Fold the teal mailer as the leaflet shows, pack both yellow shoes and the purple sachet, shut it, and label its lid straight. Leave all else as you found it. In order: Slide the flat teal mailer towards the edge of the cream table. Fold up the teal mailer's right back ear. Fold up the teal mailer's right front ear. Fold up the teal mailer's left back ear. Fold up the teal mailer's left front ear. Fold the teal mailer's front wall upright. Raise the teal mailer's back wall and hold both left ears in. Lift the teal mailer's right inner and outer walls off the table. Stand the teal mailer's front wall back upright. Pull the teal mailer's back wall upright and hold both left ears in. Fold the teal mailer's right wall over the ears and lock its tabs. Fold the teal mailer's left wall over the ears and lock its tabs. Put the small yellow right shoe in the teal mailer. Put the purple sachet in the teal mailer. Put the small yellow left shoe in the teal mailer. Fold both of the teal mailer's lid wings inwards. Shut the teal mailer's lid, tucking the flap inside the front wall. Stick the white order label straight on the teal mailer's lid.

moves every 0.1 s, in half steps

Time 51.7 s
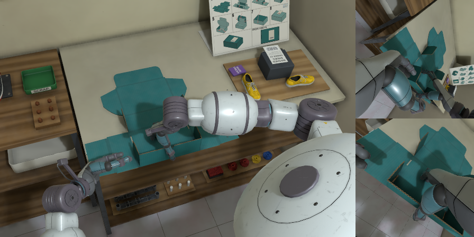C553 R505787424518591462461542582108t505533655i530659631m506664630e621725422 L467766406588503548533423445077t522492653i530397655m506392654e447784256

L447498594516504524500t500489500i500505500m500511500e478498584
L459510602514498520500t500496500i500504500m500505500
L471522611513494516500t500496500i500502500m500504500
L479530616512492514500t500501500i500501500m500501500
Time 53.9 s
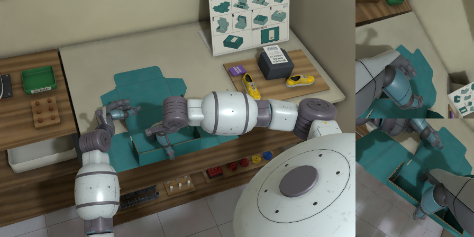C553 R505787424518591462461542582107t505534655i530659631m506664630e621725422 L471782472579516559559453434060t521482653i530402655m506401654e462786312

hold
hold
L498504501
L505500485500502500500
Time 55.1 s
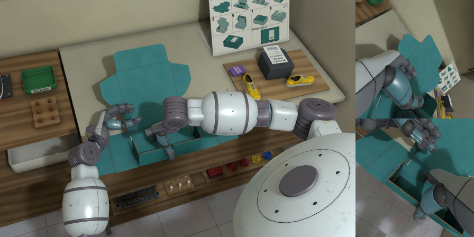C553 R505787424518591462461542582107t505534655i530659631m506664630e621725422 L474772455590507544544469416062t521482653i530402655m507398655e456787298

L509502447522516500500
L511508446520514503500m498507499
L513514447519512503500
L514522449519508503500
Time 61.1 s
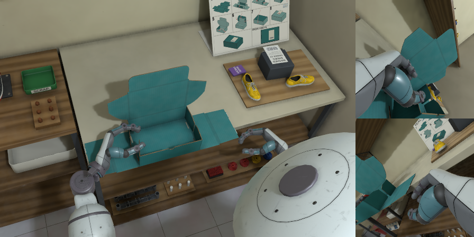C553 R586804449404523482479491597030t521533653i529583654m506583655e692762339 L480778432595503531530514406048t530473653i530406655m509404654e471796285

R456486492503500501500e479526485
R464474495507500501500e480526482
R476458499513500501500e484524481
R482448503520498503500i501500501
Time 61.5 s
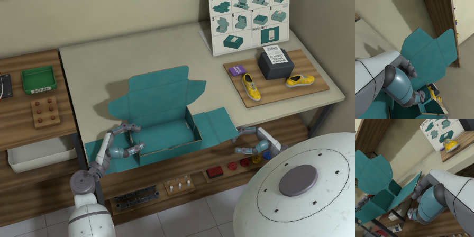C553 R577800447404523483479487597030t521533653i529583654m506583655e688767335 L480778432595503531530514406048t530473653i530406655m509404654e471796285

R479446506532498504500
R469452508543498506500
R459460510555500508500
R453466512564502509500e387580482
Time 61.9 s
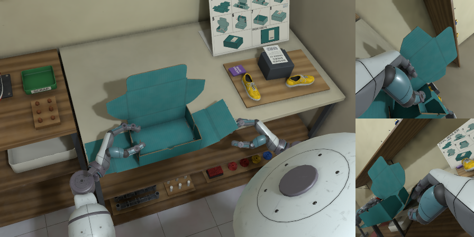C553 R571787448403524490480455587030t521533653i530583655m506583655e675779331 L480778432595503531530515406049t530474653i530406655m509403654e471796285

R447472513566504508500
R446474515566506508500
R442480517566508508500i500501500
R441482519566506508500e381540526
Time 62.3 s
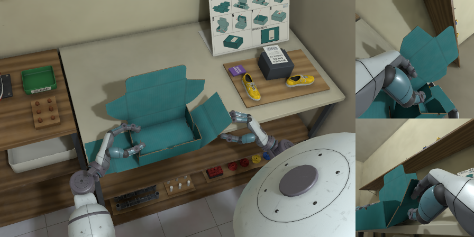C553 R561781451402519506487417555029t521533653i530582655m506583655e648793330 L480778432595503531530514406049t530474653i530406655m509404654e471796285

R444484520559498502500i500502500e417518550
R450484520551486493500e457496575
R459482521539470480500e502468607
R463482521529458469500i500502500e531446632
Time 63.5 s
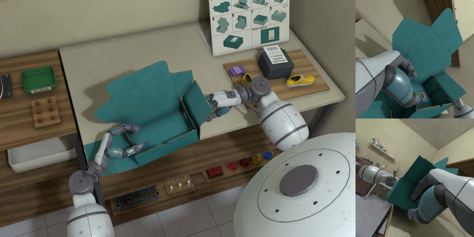C553 R537773457433571479432429478027t521533653i530580654m506579653e644770384 L479778432595503531530514406049t532475653i530406655m509405654e470796285

R455522484516498448500m500507502
R460526486516498444500i500505502
R463530487518498441500i500505501m500512503e504444552
R468528491519498441500i500504501m499514504 Lm496504500
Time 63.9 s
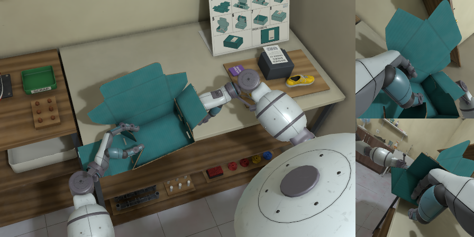C553 R532777455462592488412460472027t521533653i530583655m506576652e646760393 L479778432595504532531516406053t523477653i530406655m511401654e471796285

R472530494519498439500i500501500m499515504 Lt499498500i500502500m495506500
R474536493518500441500i500499500m499511503 Lt500495500i500504500m495507500
R474538493515500447500m500507501 Lt500494500i500505500
R476540494512498454500m500505500 Lt500497500i500502500
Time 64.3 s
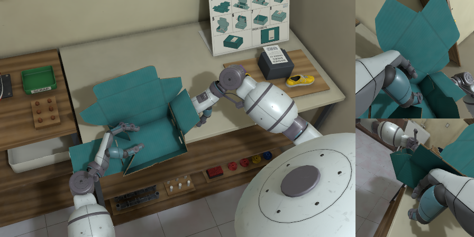C553 R532783455496600500405496470033t521533653i530584655m506587656e643752401 L479777432594506533531518407047t522473653i530410655m510401654e471796285

R479540496509498464500m500503499 Lt500501500i500499500m496506500
R483538494508498471500 Lt499503500m496505500
R483524494m500502500 Lt499504500i500498500
Li500498500m496504500
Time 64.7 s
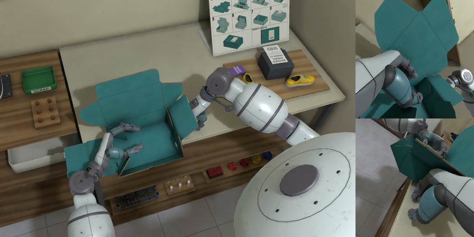C553 R531790455511599504405512470032t521533653i530584655m506587655e638751404 L480778432595507532530518406047t522474653i530408655m509404654e471796285

R488502498501500491500m500501500 Lt500503500
Rm500498499 L499506503
R502502499m500497499 Li500499500
Rm500497499 Lt500503500i500498500m500499500
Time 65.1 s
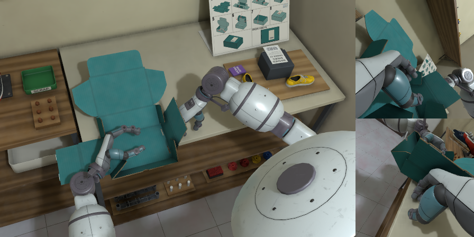C553 R529790455514599505406515470032t521533653i530584655m506587655e637750405 L480780432595502531530513406050t521477653i530407655m506406654e472796285

Rm500497500
R501504497
R503504497m500498500
R503504497
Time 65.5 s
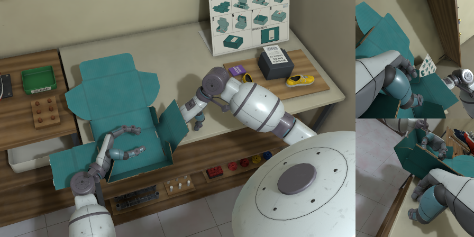C553 R530790455515599505406515470031t521533653i530584655m506584655e637750405 L480780432595502531530512405053t521479653i530405655m506405654e472796285

hold
hold
hold
R528498510t500497500i500503499m499503500 L477494496t500503500i500497500m500497500
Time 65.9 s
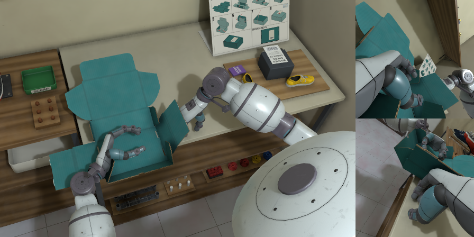C553 R530790454515599505406515470030t521533653i530584655m506583654e637750404 L480780432595502531530512405053t521479653i530405655m506405654e472796285

R558492520t500493500i500506499m499508500 L457484494t500506500i500494500m500494500
R571488526t500490500i500509500m500512500 L451464490t500509500i500491500m500491500
R570486524t500489500i500511500m500512500 L454448486t500511500i500490500m500489500
R566468519499506498500t500489500i500511500m501510500 L456428477497500499500t500511500i500489500m500489500
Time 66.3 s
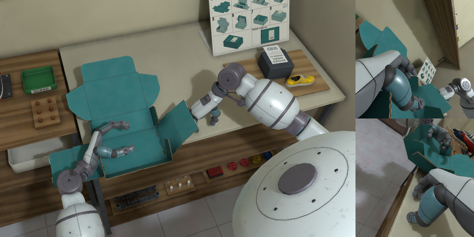C553 R545787460515599505406515471054t521522653i530595654m505596654e646747403 L469771430595502531530512405075t521490653i530394655m506394654e465794284

R560440510501514497500t500489500i500511500m500509500 L455422464492500497500t500511500i500489500m500489500
R554406500500520496500t500489500i500511500m500510500 L448438439480498493500t500511500i500489500m500489500
R548382492500526494500t500489500i500511500m500511500 L441462416470496488500t500512500i500489500m500489500
R530376484500534494500t500488500i500511500m500511500e536450514 L433478402464496486500t500512500i500492500m500489500
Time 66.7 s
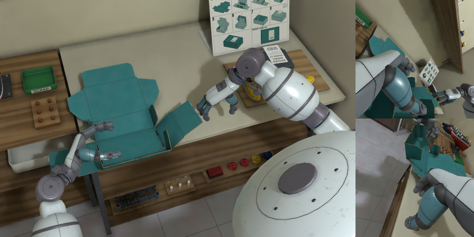C553 R556769460518598503403518484077t521510653i530607655m505607655e657740403 L459760418595502532532497405100t521502653i530381655m506382655e451788271

R507386475499538492500t500488500i500511500m500511500e518454519 L430488399462496485500t501511499i500490499m500489500
R473404465497542488500t500488500i500511500m500511500 L430494399459494484500t501507499i500492499m500492500
R442418456497548486500t500489500i500510500m500511500 L431496403457494483500
R402436444494554485500t501490499i500509500m500511500 L447504409456496481500
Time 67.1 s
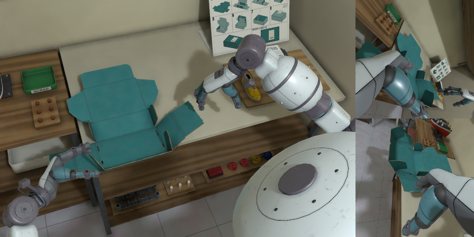C553 R552747452525597495404525515107t521494653i530622655m505621655e655732409 L444758397593502537535465413119t522513652i530370654m506370655e437775247

R373450436494558485500t501492499i500508499m500509500 L465514417456496481500
R357472434493558483500 L493532428453494480500
R353488438494556485500e367464549 L518544437451494479500
R353506445494550490500e393420551 L537558447451492479500
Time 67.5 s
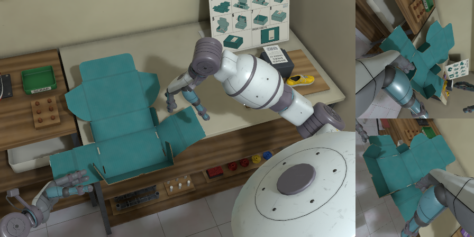C553 R519740436530592477426538555119t522486652i530630653m505630655e627729420 L442765379591501541530428437119t522514652i530372654m506370655e429761229

R358520451494548491500e399410544 L544564459452492478500
R362538456493546494500e387446526 L546572481464490480500
R363548460494542496500e377490504 L539570502477488485500
R377558467495536498500e386520489 L523546508488492492500
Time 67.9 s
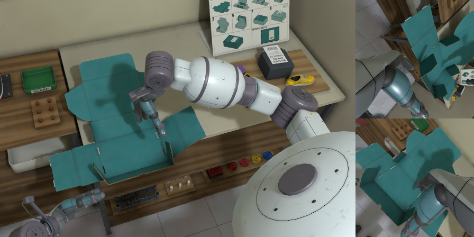C553 R489747426526589463450545573119t522486652i530630653m505630655e602716426 L451779376587499548523412458119t522513652i530372654m506370655e429757224

R399566474495528498500e406530481
R428576481497518499500e436536480
R452582489498512501500e462538481 L502498499
R468590496
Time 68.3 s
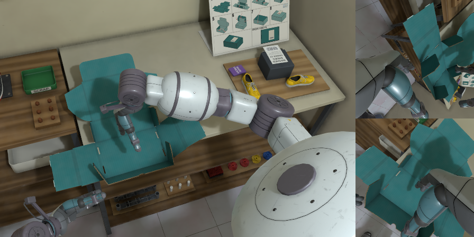C553 R474763422523587457461549578119t522486652i530630653m505630655e586723422 L451780376587499549523412458119t522513652i530372654m506370655e429757224

R476584499499504503500
R485554500
R496522500
hold
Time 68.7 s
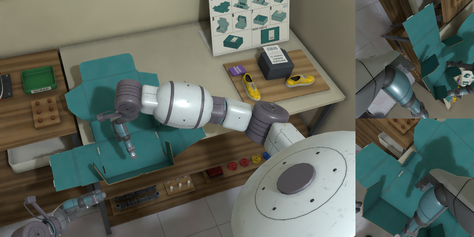C553 R471773422522587457461548578119t522486652i530630653m505630655e584728419 L451780376587500549523412458119t522513652i530372654m506370655e429757224

hold
hold
hold
R498500501 L499498498
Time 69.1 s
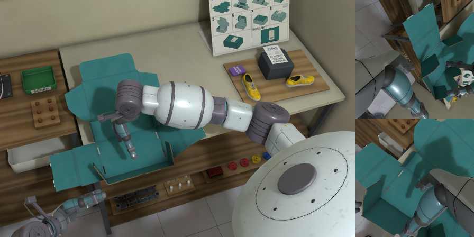C553 R471773422521588457461548578119t522486652i530630653m505630655e584728419 L451780376587500549523412458119t522513652i530372654m506370655e429757224

R498498501 L501496497
R498498501
hold
hold
Rt500497499i500502499m500503499
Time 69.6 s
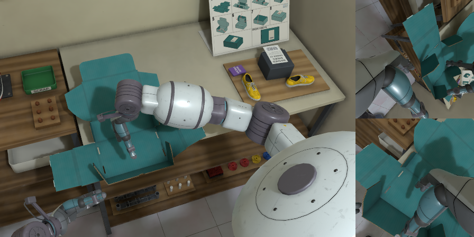C553 R471773423521588457461548578119t522486652i530630653m505630655e584728419 L452780376587500549523412458119t522513652i530372654m506370655e429757224

Rt500494497i500507497m500506497
Rt500490494i500511494m500509494
Rt499487493i500513492m500510493
Rt497489493i500513491m500511492
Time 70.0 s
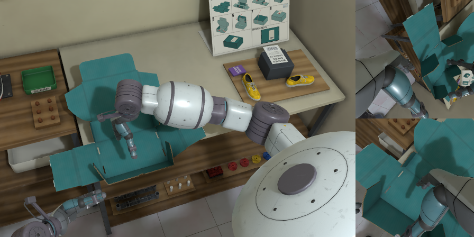C553 R471773423521588457461548578119t521474646i530639649m505641648e584728419 L452780376587500549523412458119t522513652i530372654m506370655e429757224

Rt500489493i500511491m500511492
Rt501490491i500512489m501511491
Rt501489489i500512489m501511490
Rt500490490i500512489m500511490
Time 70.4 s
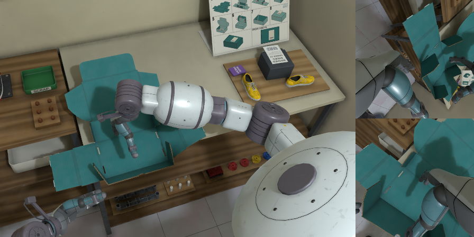C553 R471773423521588457461548578119t521460634i530654636m506655636e584728419 L452780376587500549523412458119t522513652i530372654m506370655e429757224

Ri500508493
hold
R501502497m500501499
R506516487
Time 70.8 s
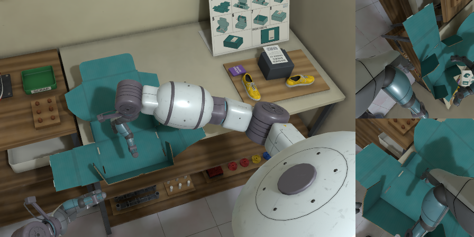C553 R471773422521588457461548579119t521456630i530660630m506660631e584728419 L452780376587500549523412458119t522513652i530372654m506370655e429757224

R512534476
R516544470
R514544471
R512544470e514520492
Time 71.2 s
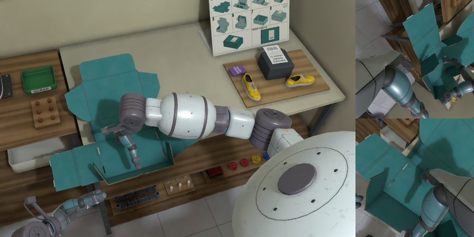C553 R474782416521588457461548578119t521456630i530660630m506660631e587734417 L452780376587500549523412458119t522513652i530372654m506370655e429757224

R512542471
R511536478
R509534484 L503500501
R506530489 L525498507
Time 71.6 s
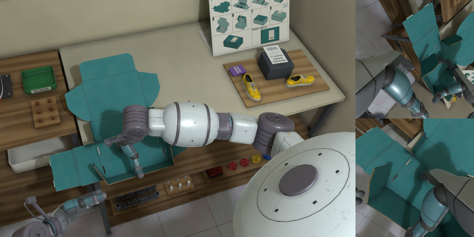C553 R476787412519590460460544580119t521456630i530661630m506662628e590737416 L452779376587500549523412458119t522513652i530372654m506370655e429757224

Rm500498504 L549498515
R503522497489498494500 L559496519
R503520497i500499501m500497505 L555492523500498500500
Ri500499501m501497505 L529486529499496498500
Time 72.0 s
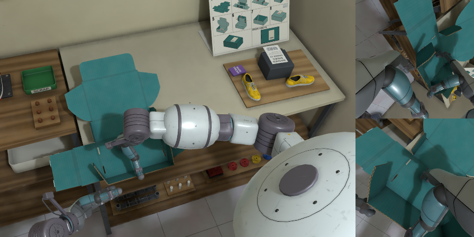C553 R476788412519591462460542581119t521456630i530660630m505662629e591738416 L465778380587500550523412458119t522513652i530372654m506370655e429759226

Rm501497506 L502478538501496497500
Ri500499501m501496506 L485478545503492497500
L482484548502490495500
Ri500500499m501496506 L487492533500492496500
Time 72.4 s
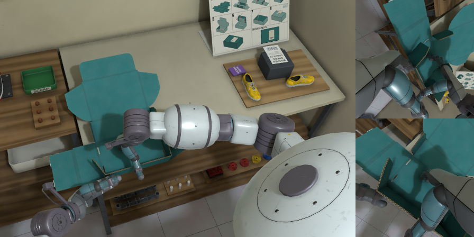C553 R476788412519591463460542582119t521456630i530659631m506662630e591738416 L462773389584496554523412459119t522513652i529373654m506370655e428762233

Ri500500499m501495506 Li501497499
Li502496499
Li502495499
Rt494502503
Rt490513511 Li502495499
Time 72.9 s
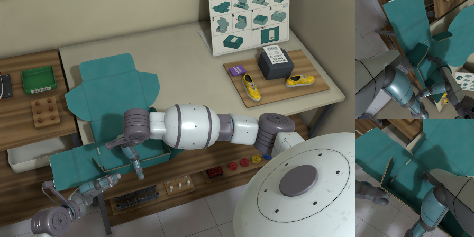C553 R476788412519591463460541582119t520456631i530659630m506662631e591738416 L462773389583496555523411459119t522514652i529372654m506370655e428762234

Rt491523516
Rt490518511 L497502503i503495499
Rt491523510
Rt495539510
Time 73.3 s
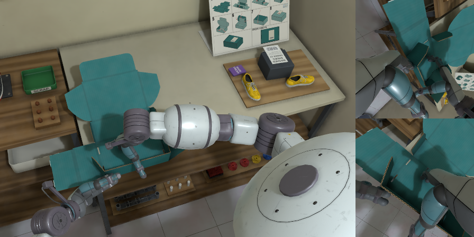C553 R476788412519591463460541582119t506479646i530659630m506662631e591738416 L462773389583496555523411459119t522514652i529370653m506370655e428762234

Rt498539508 Li503497499
Rt503539505
Rt504539500
Rt509538499 Li499500500
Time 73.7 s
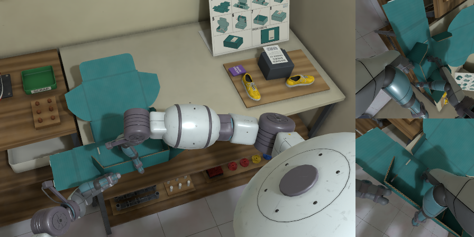C553 R476788412519591463460542581115t504525655i530659630m506662631e591737416 L462773390583496555523412459119t522514652i532369653m506370655e428762234

Rt511537495 Li498501500
Rt512536492
Rt507532491 Li499501500
Rt498516495 L493504505
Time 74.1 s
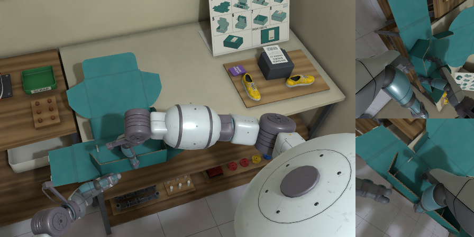C553 R476787411519591462459542581085t512557651i530659630m507664631e591738416 L462773389583496555523412459119t522514652i530370653m506370655e428762234

L468500500500502500500
L437498493501504502500
L424498494501506504500
L426498504503506503500
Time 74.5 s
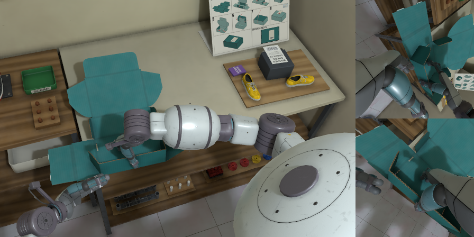C553 R476788411519591463459542581083t509558651i530659630m506663631e591738416 L452772388585497553523412458119t522514652i530370653m506370655e426759233

L435496526503506503500
L450500548504508505500
L469500562504506505500
L487502565501504504500
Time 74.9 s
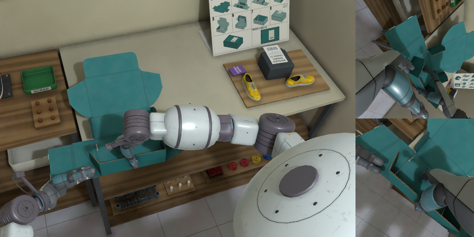C553 R476788411519591463459541581083t509557651i530659630m506663631e591738416 L441772396588497548523415453119t522514652i530370653m506370655e422760244

L512502558501502504500
L534502549
L549502536e511522528
L558502526
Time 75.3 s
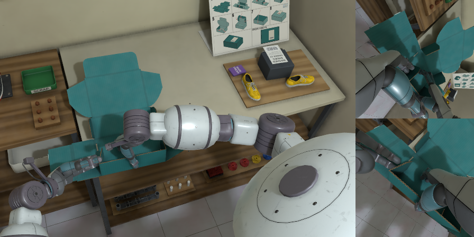C553 R476788411519591463459541581083t509557651i530659630m506663631e591738416 L446771405588499547524416452119t522514652i530370653m506370654e422764253

L558504516
L552502505
L542504496
L531504492
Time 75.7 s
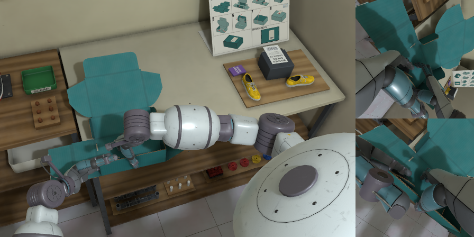C553 R476788411519591463459541581083t509558651i530659630m506663631e591738416 L459772406588499547525416452119t522514652i530370653m506370654e424766254

hold
L498502501
L472500505
L447496506m498503501
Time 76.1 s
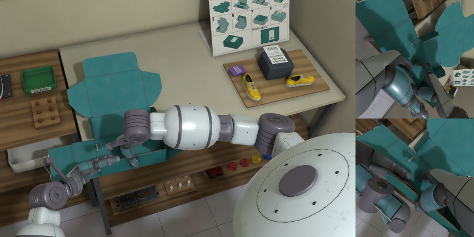C553 R476788411519591463459541581083t509557651i530659630m507663631e591738416 L458771406588499547525416452119t522514652i530370653m507369654e424766253

L428494497501502502500
L421494486504504505500m499501500
L418494479505504507500
L423494475506504509500m500499500
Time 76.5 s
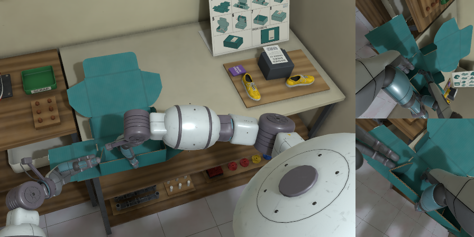C553 R476788411519591463459541581083t509557651i530659630m506663631e591738416 L442769403589500545526418449119t522514652i530370653m505371655e421762251

L448498484
L481502497
hold
hold
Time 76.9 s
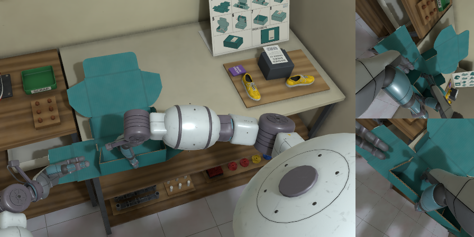C553 R476788411519591463459541581083t509557651i530659630m507663631e591738416 L436769400590502544527419447119t522514652i530370653m505370655e420760250

hold
hold
L498504505
L496506506
L496506506
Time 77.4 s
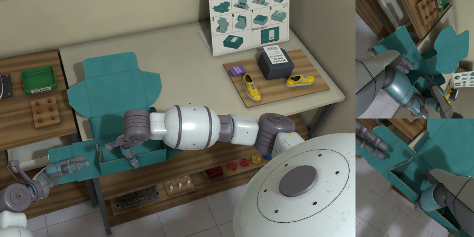C553 R476788411519591463459541581083t509557651i530659630m507663631e591738416 L436769400590502544528419447119t522514652i530370653m505370655e420760250

hold
hold
L475484529519504516500i500503501m500501500
L455466559537508528500t500497501i500509501m500504500
Rt506499500 L458476590538508526500t500493501i500512501m500508499
